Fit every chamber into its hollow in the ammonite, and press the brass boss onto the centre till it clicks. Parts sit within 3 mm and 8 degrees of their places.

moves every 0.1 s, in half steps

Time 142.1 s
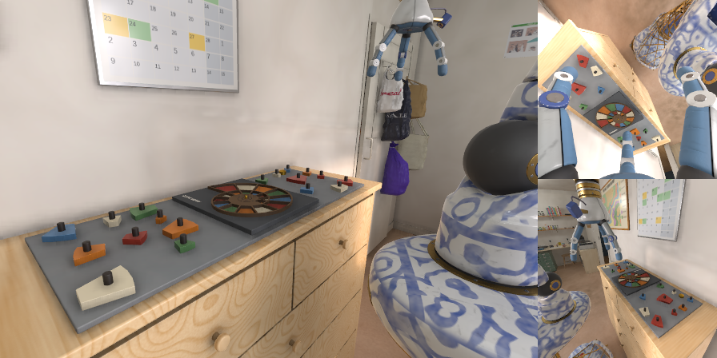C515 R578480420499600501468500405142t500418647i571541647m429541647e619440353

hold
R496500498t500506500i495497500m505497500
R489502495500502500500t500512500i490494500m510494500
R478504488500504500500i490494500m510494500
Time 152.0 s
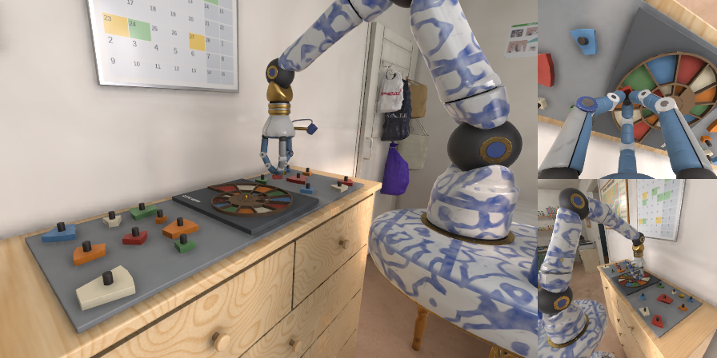C515 R504543433500600500428500431007t500488647i509505646m490506647e565442393

R435504421500482500500t500509495
R452512438498486501500
R471520464499492503500
R486528483499496503500m511492493
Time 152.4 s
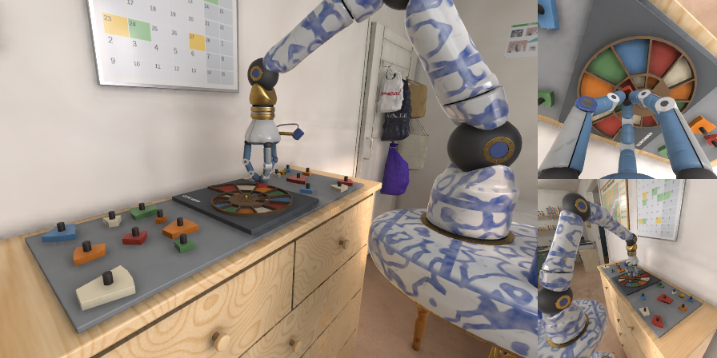C515 R495546422499600501434500425007t500488646i509506646m490506647e560444390

R496526493
R499518498
R500510500500500500500
R500506500
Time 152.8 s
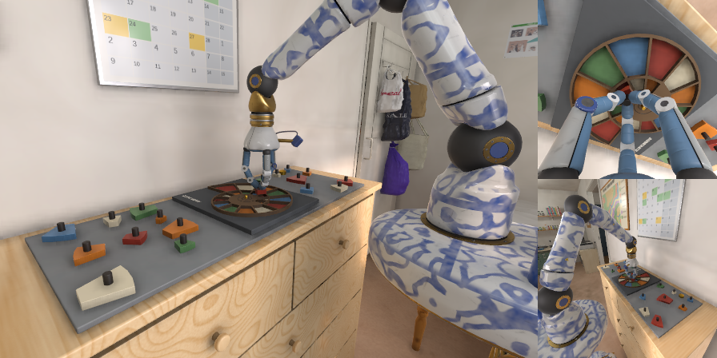C515 R495550421499600500434500425007t500488646i509505646m490506647e558445390

hold
hold
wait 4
R501500502
R505504504
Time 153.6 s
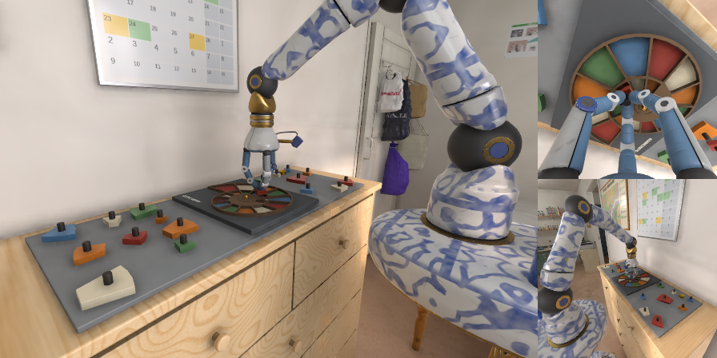C515 R495550422499600500434500425007t500488646i509505646m490506647e558446390

R506508506
R505508504
R501510502
R500510500
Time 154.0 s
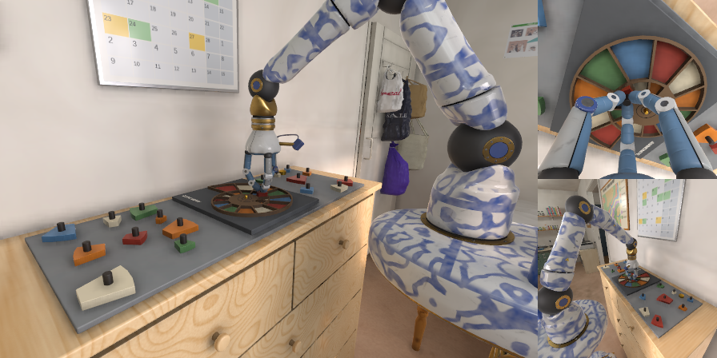C515 R496552422499600500434500425007t500488646i509505646m490506647e558446391

R500508500
R500504500
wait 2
R500500500t500507496i491495495m510494494
R500502500t500503499i496498498m504497498
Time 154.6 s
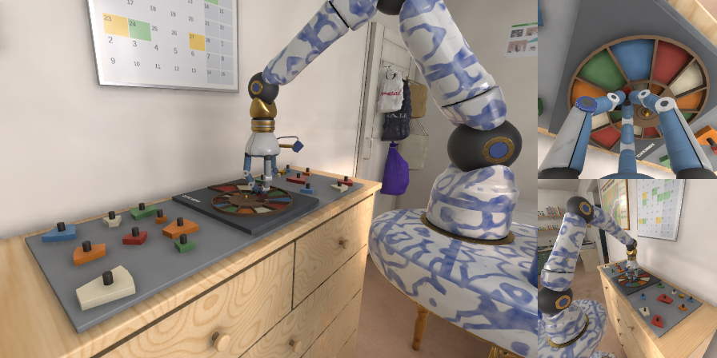C515 R496553422499600500434500425007t500488646i509505646m490506647e557446391

Rt500499500i501500500m499500500
Rt500499500i501501500m499501500
Rt500498500i502501500m499501500
Rt500498500i502501500m498501500
Rt500496500i504502500m496502500
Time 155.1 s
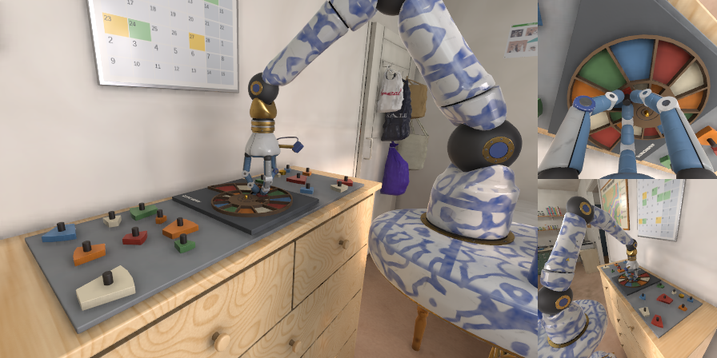C515 R495553422499600500434500425012t500485647i512507647m488507647e557446391

Ri504502500
R502496499
R502486499
R502476503t500498500i503502500m498501500
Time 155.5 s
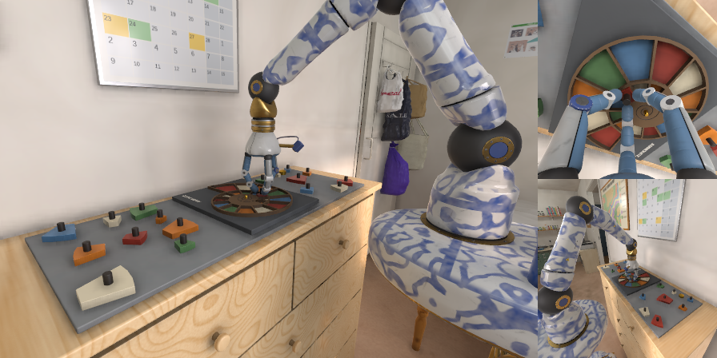C515 R496552422499600500434500425019t500482647i515509647m485509647e558446391

R502466513
R503466527500496500500t500498500e510496501
R508476552500492500500e503502512
R514488575500490500500e496508527
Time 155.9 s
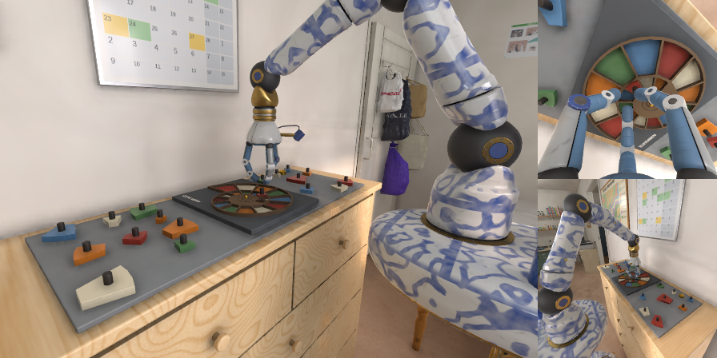C515 R497546428499600500437500423024t500480647i518510647m483510647e560445392

R518496599500488500500
R520500614500484500500
R520500621500482500500
R523500624500482500500
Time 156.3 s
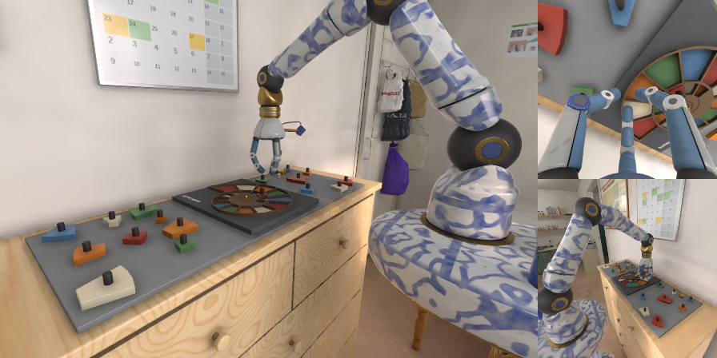C515 R500546450499600500445499416024t500480647i518510647m483510647e558449403

R523500621500484500500
R522500620502484499500
R520500621502484499500
R520500616501484502500
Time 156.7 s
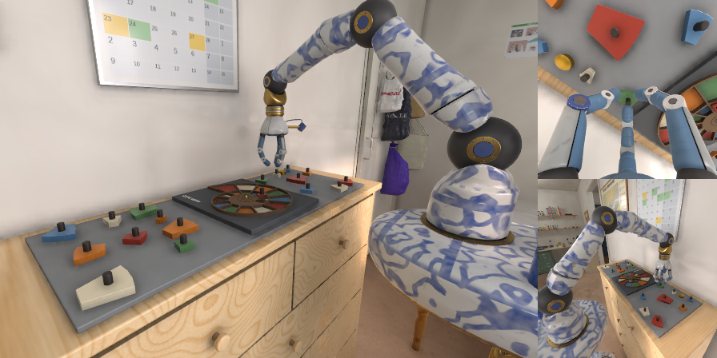C515 R505545476500600499456499410024t500480647i518510647m483510647e555458417

R519500598501486502500
R514502572503490501500
R506502542502494499500
R502504521
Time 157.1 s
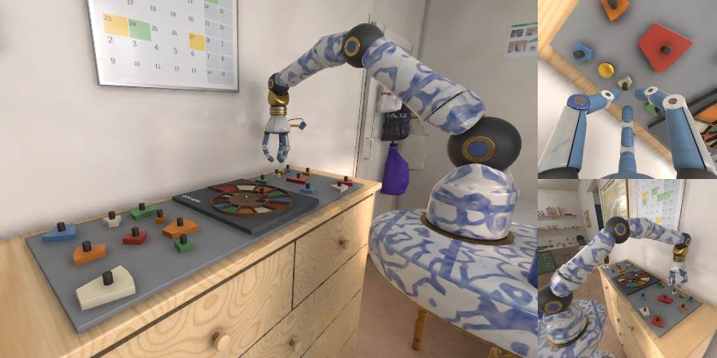C515 R508546492500600500463499407024t500480647i518510647m483510647e555466428

R502506506
R501504502501500502500
R500504500
hold
